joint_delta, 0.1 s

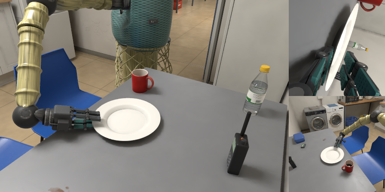R joints 103 42 21 61 33 -85 -43, 830 -408 33, -1 96 -26, 0 26 96, 25. Torso joints 526. Camera 1512 -395 568, -81 22 -54, 25 97 2

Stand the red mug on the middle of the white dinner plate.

R498505495475489475507500
